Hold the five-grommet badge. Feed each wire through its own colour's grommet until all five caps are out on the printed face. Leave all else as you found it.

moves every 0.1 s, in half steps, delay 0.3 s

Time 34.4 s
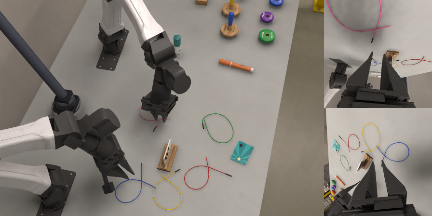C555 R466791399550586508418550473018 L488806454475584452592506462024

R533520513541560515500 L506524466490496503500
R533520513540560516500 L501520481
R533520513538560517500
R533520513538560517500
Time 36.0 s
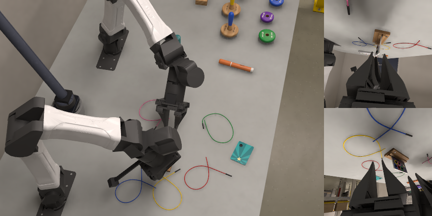C555 R484803406538589524452497588018 L495804441476566429596504471024

L495522468500500500500
L498522469
L500520472
L501514481500500500500
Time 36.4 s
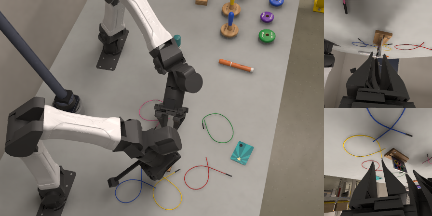C555 R484803406538589524452497588018 L494807437475566429596505471024

L501506490
hold
hold
L501500497500498500476
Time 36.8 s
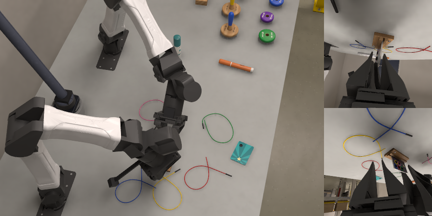C555 R484803406538589524452497588018 L493810433475566429595505471024

hold
hold
hold
hold
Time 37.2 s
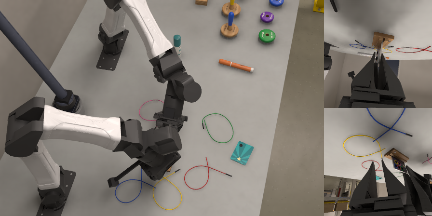C555 R484803406538589524452497588018 L493810433475566429596505471004

hold
R511502507 L498488501501500502500
R518508515502502499500 L499474503
R528516523 L495458507503502501500
R532520527502502499500 L489448513503506498500
R531518526 L481442532505516493500
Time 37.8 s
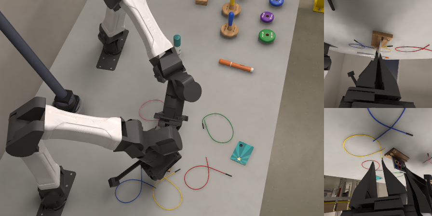C555 R485804407538589524452497588018 L494809433476566429596504471002

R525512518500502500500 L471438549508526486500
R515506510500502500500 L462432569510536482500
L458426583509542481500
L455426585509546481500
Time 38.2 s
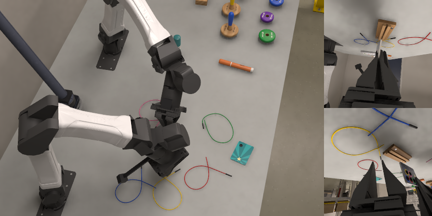C555 R490807411538589525452496588018 L492800437473569433594502465002

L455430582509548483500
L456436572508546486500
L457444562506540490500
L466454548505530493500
